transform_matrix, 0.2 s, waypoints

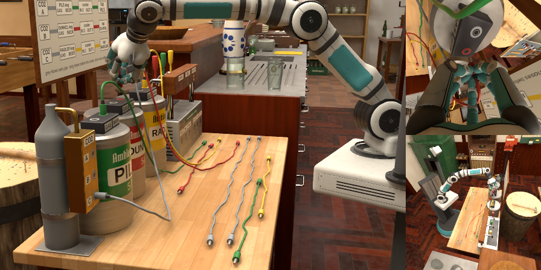R 681 397 343, 59 -16 -79, 78 -13 61, 9, tips 0 -13 142, 13 -5 145, 9 11 144, -9 7 143, -11 -5 143. Base. Camera -281 1355 547, 56 -79 -27, -82 -58 0
matrix: 0.196 0.785 0.588 0.681 0.979 -0.126 -0.158 0.397 -0.050 0.607 -0.793 0.343; gripper: 0.009; thumb: 0.000 -0.013 0.142; index: 0.013 -0.005 0.145; middle: 0.009 0.011 0.144; ring: -0.009 0.007 0.143; little: -0.011 -0.005 0.143
base: 0.000 0.000 0.000

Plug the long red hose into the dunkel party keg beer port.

matrix: 0.195 0.785 0.588 0.681 0.979 -0.126 -0.158 0.398 -0.050 0.606 -0.794 0.341; gripper: 0.000; thumb: 0.000 -0.008 0.139; index: -0.003 0.001 0.134; middle: -0.001 -0.002 0.134; ring: 0.002 -0.002 0.134; little: 0.002 0.001 0.135
